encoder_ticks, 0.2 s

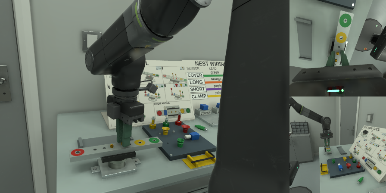R joints -16 22 94 0 64 -93, 482 50 85, 0 0 -100, -95 -31 0, 18. Torso joints 374. Base. Camera 18 194 364, 88 -38 -29, -37 -92 7
1871,2301,3112,2049,2778,993,18,374,0,0,2048

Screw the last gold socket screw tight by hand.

1869,2301,3114,2045,2776,649,18,374,0,0,2048
